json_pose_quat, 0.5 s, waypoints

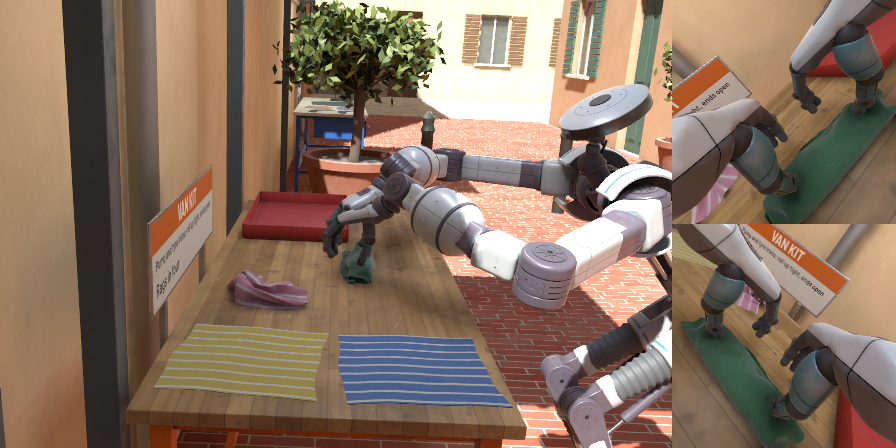R 847 0 909, 16 6 -99, 91 38 17, 60, tips 22 18 153, 30 98 154, 6 98 155. L 855 132 905, 17 -5 -98, -92 36 -17, 60, tips 22 -18 154, 30 -98 155, 5 -99 155. Base. Camera 881 1900 1459, 0 -97 -26, -100 -2 4
{"right": {"position": [0.847, 0.000, 0.909], "rotation": [0.049, 0.552, 0.829, 0.070], "gripper": 0.060, "thumb": [0.022, 0.018, 0.153], "index": [0.030, 0.098, 0.154], "middle": [0.006, 0.098, 0.155]}, "left": {"position": [0.855, 0.132, 0.905], "rotation": [0.054, -0.563, 0.822, -0.070], "gripper": 0.060, "thumb": [0.022, -0.018, 0.154], "index": [0.030, -0.098, 0.155], "middle": [0.005, -0.099, 0.155]}, "base": [0.000, 0.000, 0.000]}

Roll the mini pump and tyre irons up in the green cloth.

{"right": {"position": [0.865, 0.000, 0.905], "gripper": 0.059, "thumb": [0.022, 0.019, 0.153], "index": [0.030, 0.097, 0.154], "middle": [0.006, 0.097, 0.155]}, "left": {"position": [0.874, 0.133, 0.903], "rotation": [0.054, -0.562, 0.822, -0.070]}}
